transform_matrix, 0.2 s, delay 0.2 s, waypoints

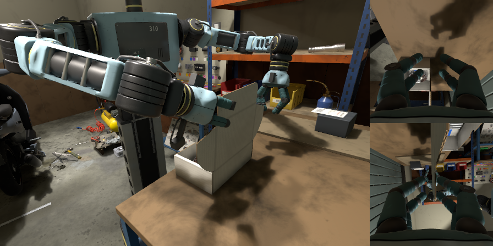R 538 -6 1100, -27 86 -43, -96 -27 6, 20, tips 19 -18 131, 19 18 131, -19 18 131, -19 -18 131. L 442 319 1009, 7 -25 -97, 97 26 0, 31, tips 18 23 131, 19 -24 132, -19 -25 131, -19 24 131. Base. Camera 867 -290 1257, -79 47 -39, 53 85 -6
right matrix: 0.065 -0.961 -0.268 0.538 -0.425 -0.269 0.864 -0.006 -0.903 0.057 -0.426 1.100; gripper: 0.020; thumb: 0.019 -0.018 0.131; index: 0.019 0.018 0.131; middle: -0.019 0.018 0.131; ring: -0.019 -0.018 0.131
left matrix: -0.250 0.966 0.065 0.442 0.933 0.258 -0.252 0.319 -0.260 -0.002 -0.966 1.009; gripper: 0.031; thumb: 0.018 0.023 0.131; index: 0.019 -0.024 0.132; middle: -0.019 -0.025 0.131; ring: -0.019 0.024 0.131
base: 0.000 0.000 0.000

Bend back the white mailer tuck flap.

right matrix: 0.259 -0.949 -0.178 0.530 -0.370 -0.267 0.890 0.020 -0.892 -0.165 -0.421 1.101; thumb: 0.019 -0.019 0.131; index: 0.019 0.018 0.130; middle: -0.019 0.019 0.131
left matrix: -0.251 0.966 0.065 0.442 0.933 0.259 -0.249 0.319 -0.257 -0.002 -0.966 1.009; gripper: 0.015; thumb: 0.018 0.015 0.131; index: 0.019 -0.014 0.132; middle: -0.019 -0.017 0.131; ring: -0.019 0.015 0.131
base: 0.000 0.001 0.000
